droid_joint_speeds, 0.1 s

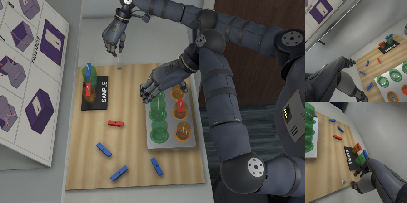R joints 70 47 -40 40 86 -82 -61, 647 -480 110, 0 0 -100, 71 71 0, 7, tips 15 31 125, 15 62 125, 6 44 74, -10 40 66, -21 39 59. L joints 111 4 -76 88 -106 101 -100, 505 -83 344, 0 0 -100, -100 0 0, 96, tips 15 12 123, 21 -106 124, 4 -106 125, -13 -107 122, -28 -104 102. Torso joints 687. Camera 595 517 1140, -5 -58 -81, -100 10 0

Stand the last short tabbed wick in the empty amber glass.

[-0.09, -0.04, 0.02, -0.05, 0.00, 0.09, -0.07, 0.92, 0.000, 0.000, 0.000, 0.000, 0.000, 0.000, 0.000, 0.000, 0.000, 0.000, 0.000, 0.000, 0.000, 0.000, 0.000, 0.00, 0.01, 0.00, 0.01, 0.00, 0.00, 0.00, 0.00, 0.000, 0.000, 0.000, 0.000, 0.000, 0.000, 0.000, 0.000, 0.000, 0.000, 0.000, 0.000, 0.000, 0.000, 0.000, 0.000]
